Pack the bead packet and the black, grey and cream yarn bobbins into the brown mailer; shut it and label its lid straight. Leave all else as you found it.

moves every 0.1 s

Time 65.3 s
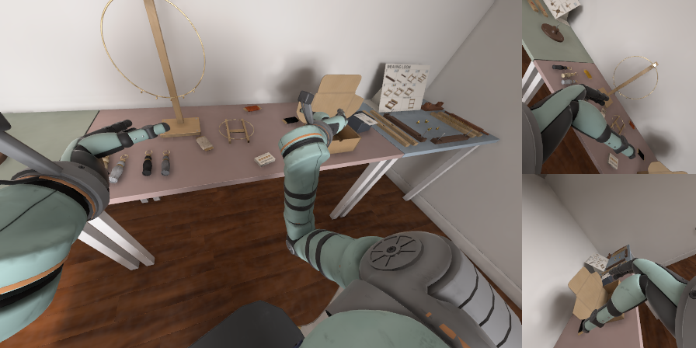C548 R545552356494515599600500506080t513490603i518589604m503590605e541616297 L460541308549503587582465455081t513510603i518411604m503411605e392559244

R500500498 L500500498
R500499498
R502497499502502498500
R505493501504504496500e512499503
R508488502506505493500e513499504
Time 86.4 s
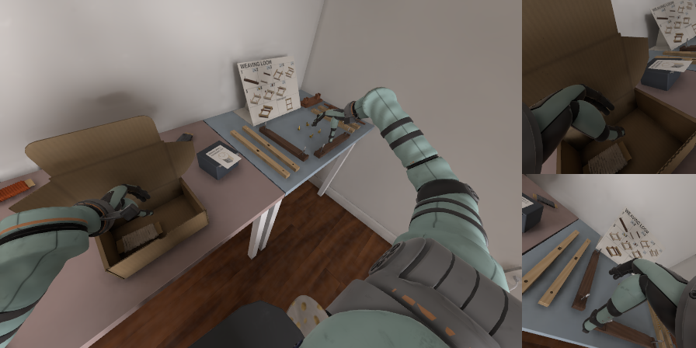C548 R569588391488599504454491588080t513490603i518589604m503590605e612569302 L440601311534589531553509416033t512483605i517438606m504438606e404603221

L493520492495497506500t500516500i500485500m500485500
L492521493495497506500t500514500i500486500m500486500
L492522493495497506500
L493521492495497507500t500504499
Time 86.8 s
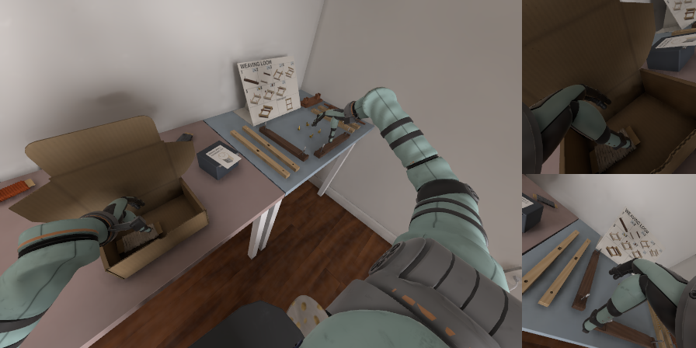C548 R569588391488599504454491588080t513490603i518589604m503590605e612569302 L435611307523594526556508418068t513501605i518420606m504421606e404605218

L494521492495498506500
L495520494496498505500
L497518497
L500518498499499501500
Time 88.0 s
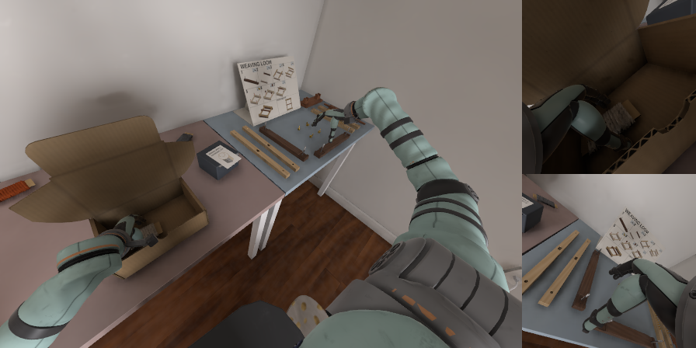C548 R569588391488599504454491588080t513490603i518589604m503590605e612569303 L432629305515597520558508419068t513501604i517420606m504420606e406609212

Lt500487500i500510499m500511499
Li500511500m500512500
Lt499489500i500511500m500511500
Lt500496500i500503500m500501500
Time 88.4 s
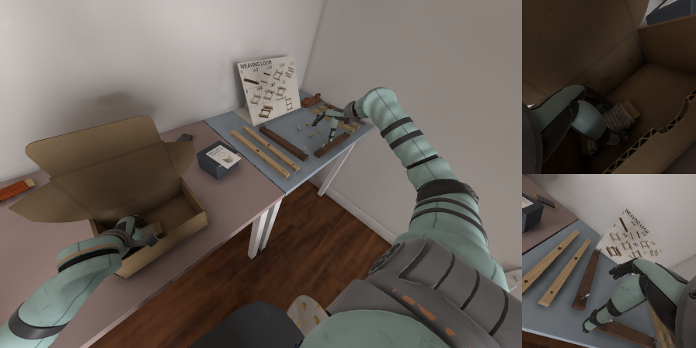C548 R569588391488599504454491588080t513490603i518589604m503590605e612569303 L432629305515597520558508419047t513492605i517432605m504433605e406609212

Lt500491500i500503500m500500499
Lt500486499i500506500m500501500
Lt500487499m500502500
Lt500487498i500509499m500505499
Lm500506499
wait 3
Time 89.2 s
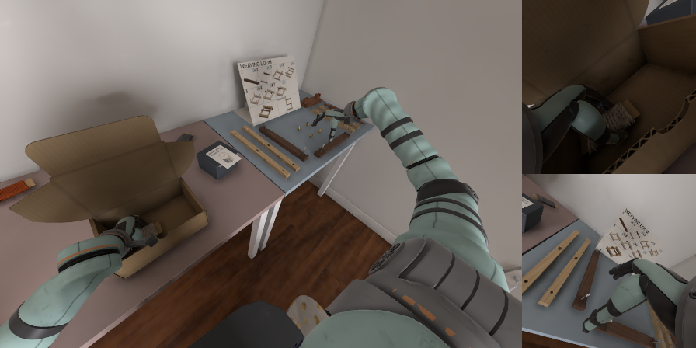C548 R569588391488599504454491588080t513490603i518589604m503590605e612569303 L432629305515597520558508419046t513490604i518432605m504432605e406609212

L506498504
L510496510e503496517
L511496512500499500500e504496519
L511497512
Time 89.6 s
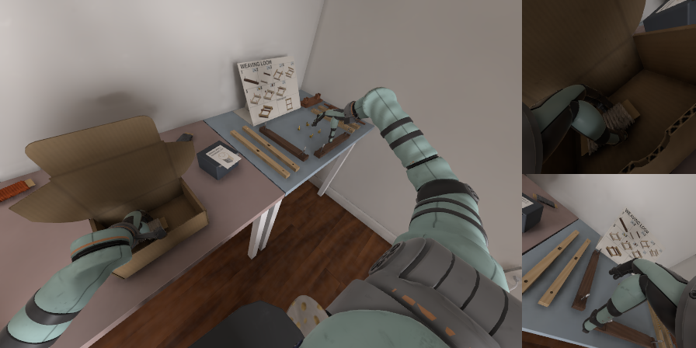C548 R569588391488599504454491588080t513490603i518589604m503590605e612569302 L435628309515597520559508419046t513490604i518432605m503432605e408608216

L511498511500498500500
L511500510
L510502509501498501500
L509503508501498501500t501490499i500506499m500503499
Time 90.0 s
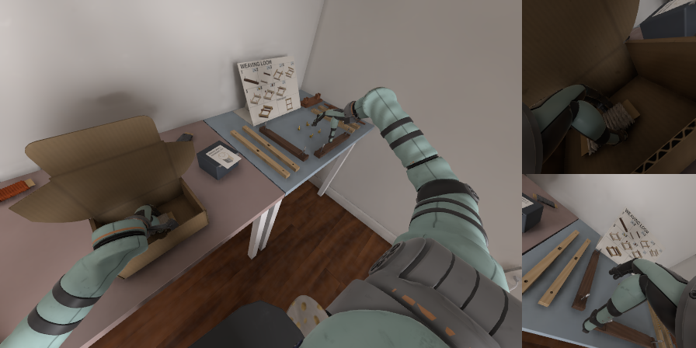C548 R569588391488599504454491588080t513490603i518589604m503590605e612569302 L439628314514597521561508421046t513490604i518432605m503432605e412609221

Lt500497500i500502500m500501500
L503500501t500501500i500499500m500499500
Lt500501500i500499500m500499500
Lt500502500i500498500m500498500
Lt500503500i500498500m500498500
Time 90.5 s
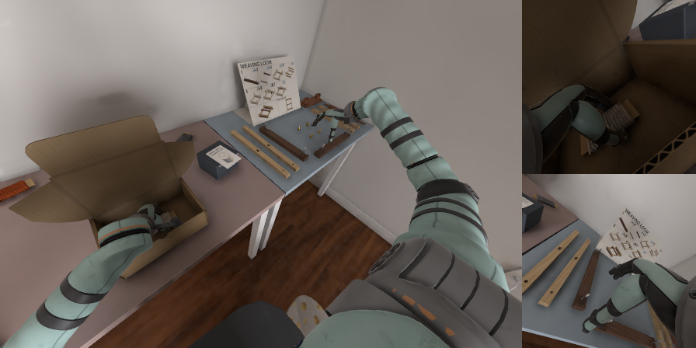C548 R569588391488599504454491588080t513490603i518589604m503590605e612569302 L440629315514597521561508421049t513491604i518430605m503430605e413609223

Lt500507500i500494500m500495500
Lt500510500i500493500m500493500
Lt500510500
Lt500509500
